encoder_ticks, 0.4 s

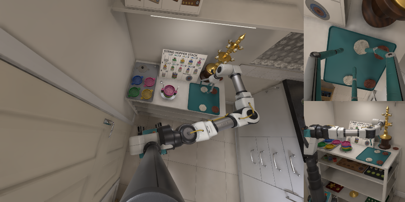R joints 90 89 -92 79 -89 87 -65, 420 -624 89, -1 0 -100, -58 -81 0, 81, tips 0 -47 200, 41 23 200, -41 24 200. Torso joints 379. Base. Camera 48 -21 1017, 33 -5 -94, -17 -99 -1
3073,3063,999,2942,1030,3035,1307,81,0,-47,200,41,23,200,-41,24,200,379,0,0,2048

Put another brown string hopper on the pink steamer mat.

3022,3050,994,2731,1064,2983,1093,81,0,-47,200,40,23,200,-41,24,200,379,0,0,2048
